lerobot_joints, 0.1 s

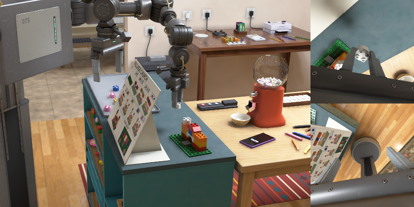R joints 141 -1 -131 108 -36 38 -161, 455 -38 363, 0 0 -100, 0 -100 0, 110. L joints 91 56 -109 102 -73 -3 133, 477 412 117, 0 0 -100, 5 100 0, 30. Torso joints 775. Base. Camera 1295 -1184 803, -47 81 -36, 86 51 2
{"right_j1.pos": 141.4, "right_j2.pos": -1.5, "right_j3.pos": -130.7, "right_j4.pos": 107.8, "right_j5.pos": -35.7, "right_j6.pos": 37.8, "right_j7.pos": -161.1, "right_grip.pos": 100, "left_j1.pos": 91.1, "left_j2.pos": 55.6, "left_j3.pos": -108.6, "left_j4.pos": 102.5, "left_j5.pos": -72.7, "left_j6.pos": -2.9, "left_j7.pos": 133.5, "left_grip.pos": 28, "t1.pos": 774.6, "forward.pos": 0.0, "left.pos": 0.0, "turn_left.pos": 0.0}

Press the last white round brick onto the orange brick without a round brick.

{"right_j1.pos": 141.2, "right_j2.pos": -1.4, "right_j3.pos": -130.7, "right_j4.pos": 107.9, "right_j5.pos": -35.7, "right_j6.pos": 37.7, "right_j7.pos": -161.1, "right_grip.pos": 100, "left_j1.pos": 92.0, "left_j2.pos": 45.8, "left_j3.pos": -109.5, "left_j4.pos": 93.0, "left_j5.pos": -72.0, "left_j6.pos": 0.7, "left_j7.pos": 129.7, "left_grip.pos": 0, "t1.pos": 775.6, "forward.pos": 0.0, "left.pos": 0.0, "turn_left.pos": 0.0}
